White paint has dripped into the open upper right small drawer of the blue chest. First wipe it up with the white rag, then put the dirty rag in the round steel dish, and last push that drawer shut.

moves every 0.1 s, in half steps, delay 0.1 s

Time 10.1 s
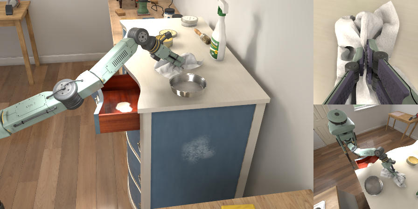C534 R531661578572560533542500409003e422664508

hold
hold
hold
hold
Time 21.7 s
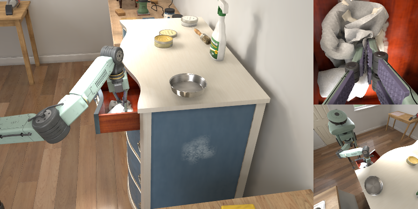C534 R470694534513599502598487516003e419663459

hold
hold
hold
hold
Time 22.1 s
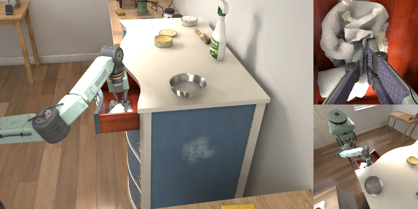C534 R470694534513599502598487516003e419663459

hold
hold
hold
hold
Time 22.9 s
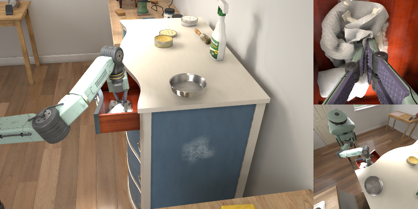C534 R470694534513599502598487516003e419663459

hold
hold
hold
hold
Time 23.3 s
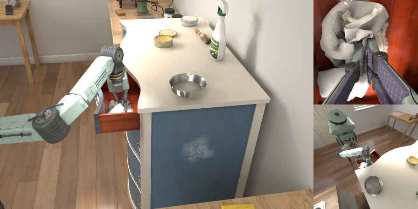C534 R470694534513599502598487516003e419663459

hold
hold
hold
hold
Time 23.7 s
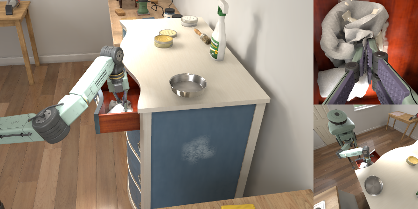C534 R470694534513599502598487516003e419663459

hold
hold
hold
hold
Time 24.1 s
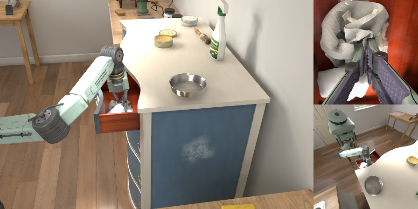C534 R470694534513599502598487516003e419663459

hold
hold
hold
hold
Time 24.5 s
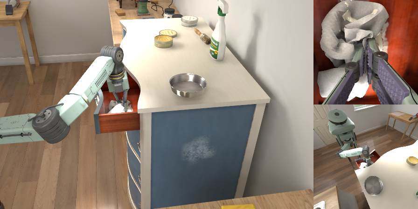C534 R470694534513599502598487516003e419663459

hold
hold
hold
hold
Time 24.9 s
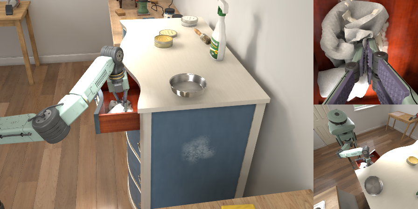C534 R470694534513599502598487516003e419663459

hold
hold
hold
hold
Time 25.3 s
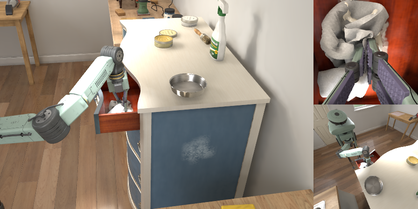C534 R470694534513599502598487516003e419663459

hold
hold
hold
hold
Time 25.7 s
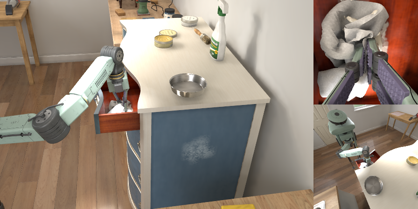C534 R470694534513599502598487516003e419663459

hold
hold
hold
hold
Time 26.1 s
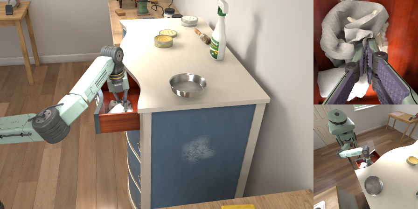C534 R470694534513599502598487516003e419663459

hold
hold
hold
hold
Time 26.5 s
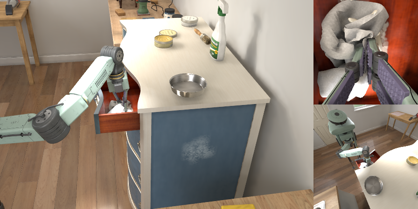C534 R470694534513599502598487516003e419663459

hold
hold
hold
hold
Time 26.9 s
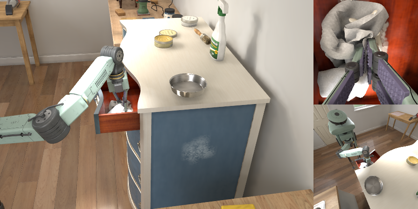C534 R470694534513599502598487516003e419663459

hold
hold
hold
hold
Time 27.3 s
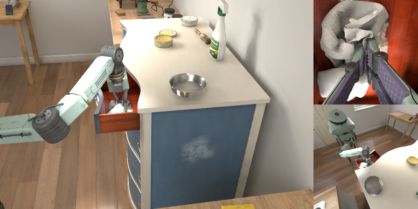C534 R470694534513599502598487516003e419663459

hold
hold
hold
hold
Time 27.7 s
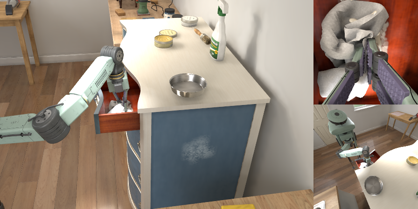C534 R470694534513599502598487516003e419663459

hold
hold
hold
hold
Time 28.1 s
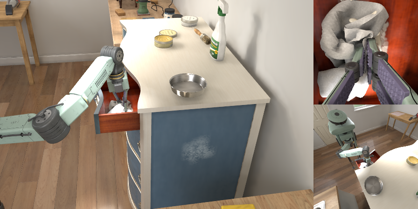C534 R470694534513599502598487516003e419663459

hold
hold
hold
hold
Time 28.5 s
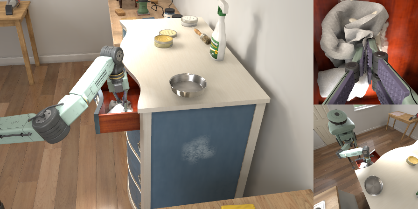C534 R470694534513599502598487516003e419663459

hold
hold
hold
hold
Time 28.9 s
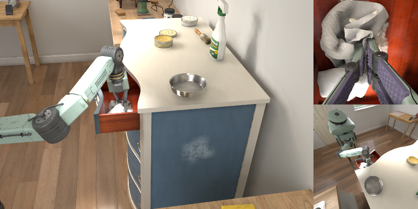C534 R470694534513599502598487516003e419663459

hold
hold
hold
hold
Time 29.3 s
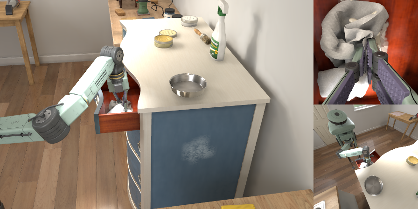C534 R470694534513599502598487516003e419663459

hold
hold
hold
hold
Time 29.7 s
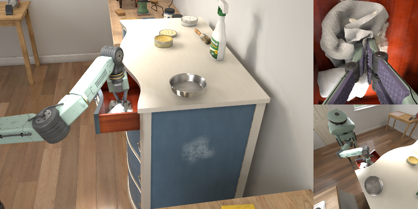C534 R470694534513599502598487516003e419663459

hold
hold
hold
hold
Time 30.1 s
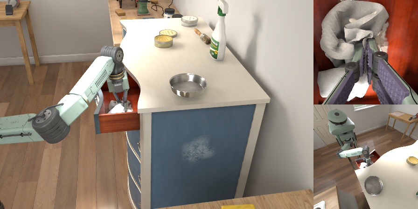C534 R470694534513599502598487516003e419663459

hold
hold
hold
hold
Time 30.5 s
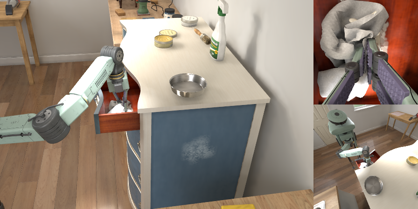C534 R470694534513599502598487516003e419663459

hold
hold
hold
hold
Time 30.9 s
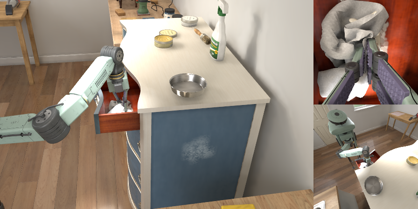C534 R470694534513599502598487516003e419663459

hold
hold
hold
hold
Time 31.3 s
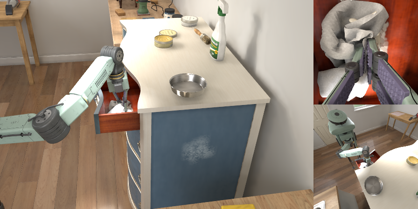C534 R470694534513599502598487516003e419663459

hold
hold
hold
hold
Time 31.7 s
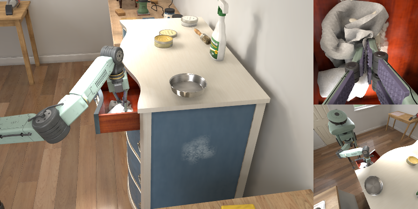C534 R470694534513599502598487516003e419663459

R500486500
R500468500499500498500
R500440500501500493500
R498418501502500490500
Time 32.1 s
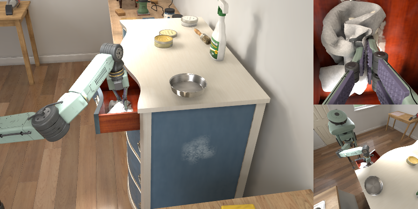C534 R470688534515599503598485516003e418660460

R497406499501500488500
R498406501501500488500
R498404501503502483500
R498410501505502481500
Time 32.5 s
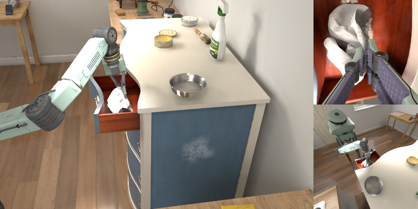C534 R470669534524597504596476515003e414650463

R502426510507502482500
R510448522504502485500
R519494538500500496500
R522534545495498504500
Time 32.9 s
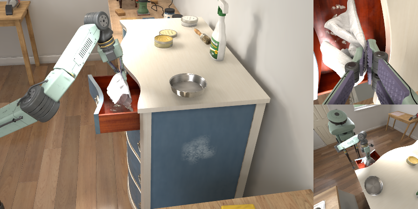C534 R471658538533594507593466513003e412645466

R521558537497498508500
R512562521498498505500
R503560507499498503500
R499558503499500503500
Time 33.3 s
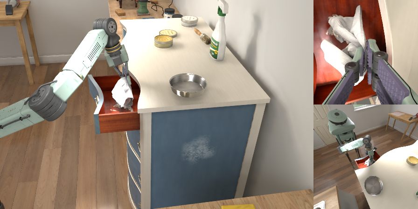C534 R474670544529596505594471515003e416650470

R498558501499500503500
R497558499499500503500
R497556499
R497554499501500502500
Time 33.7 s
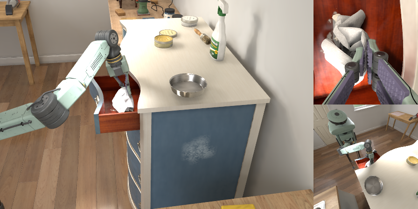C534 R474681544528596504595472515003e417654467

R497558499500500504500e512536488
R499554498
R500542500
R499528498
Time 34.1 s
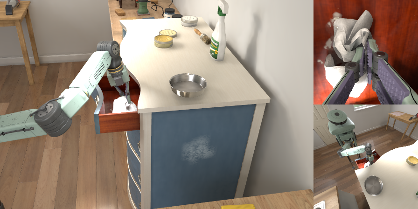C534 R474693544526597504595474515003e419661464

R497514499
R500506500
hold
hold
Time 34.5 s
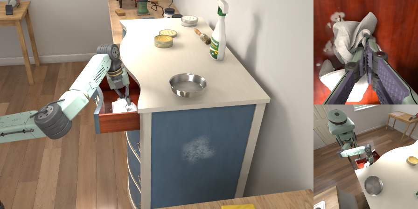C534 R473694543526596504595474515003e419662463

hold
hold
hold
hold
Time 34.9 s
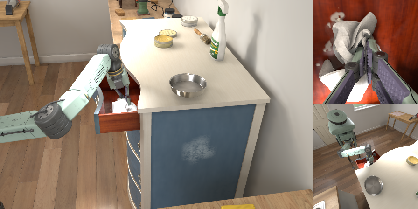C534 R473694543526597504595474515003e419662463

hold
hold
hold
hold
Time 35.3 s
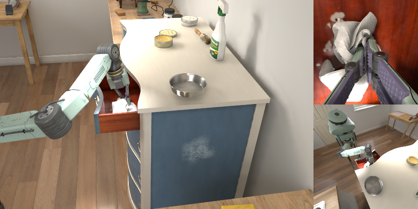C534 R473694543526597504595474515003e419662463

hold
hold
hold
hold
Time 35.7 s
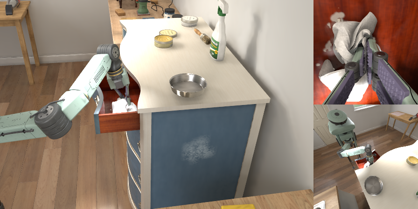C534 R473694543526597504595474515003e419662463

hold
hold
hold
hold
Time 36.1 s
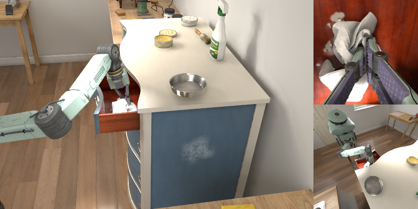C534 R473694543526597504595474515003e419662463

hold
hold
hold
hold
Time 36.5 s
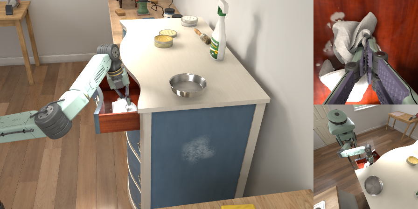C534 R473694543526597504595474515003e419662463

hold
hold
hold
hold
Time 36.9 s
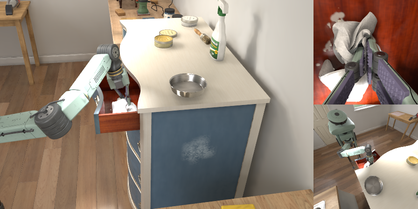C534 R473694543526597504595474515003e419662463

hold
hold
hold
hold
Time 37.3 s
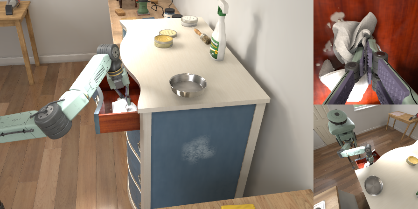C534 R473694543526597504595474515003e419662463

hold
hold
hold
hold
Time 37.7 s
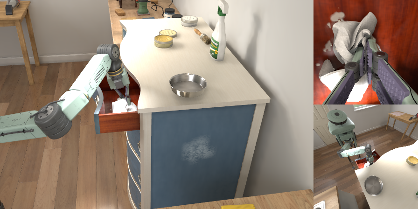C534 R473694543526597504595474515003e419662463

hold
hold
hold
hold
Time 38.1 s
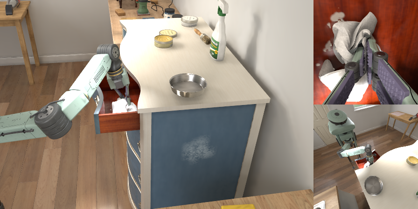C534 R473694543526597504595474515003e419662463

hold
hold
hold
hold
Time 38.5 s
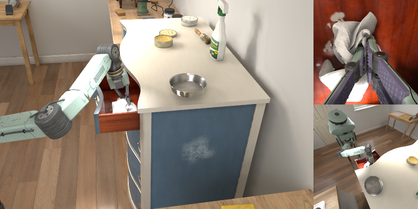C534 R473694543526597504595474515003e419662463

hold
hold
hold
hold
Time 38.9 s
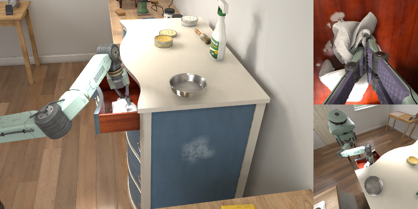C534 R473694543526597504595474515003e419662463

hold
R500504504
R498504510
R497502517
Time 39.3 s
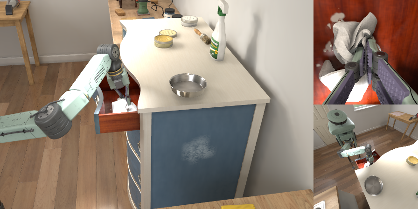C534 R473694544526597504595474515003e420662464

R494502520501498497500
R493502525500498496500
R493502525
R493502525501500497500
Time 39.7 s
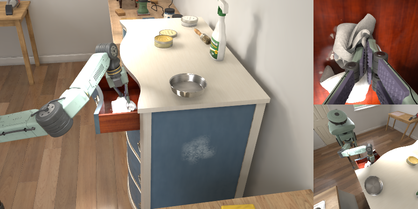C534 R472694548528596504595472516003e420661465

R493502525501500497500
R492502526501500497500
R492502526501500497500
R492502527501500497500
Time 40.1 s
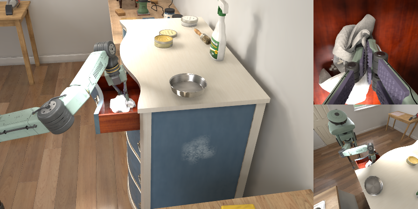C534 R470694553530595505594470516003e421661469

R493502525501500497500
R493502525501500497500
R493502525500500496500
R492502527
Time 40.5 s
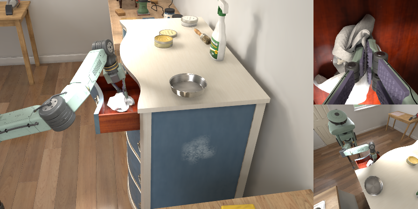C534 R469694557532595505594468515003e421660472

R492502527503500497500
R493502525503498497500
R493502523
R494502520501500497500
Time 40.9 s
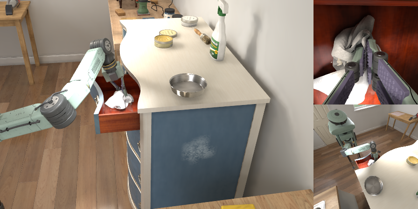C534 R468694562534594506593465516003e421659475

R498502514
R499502507
hold
hold
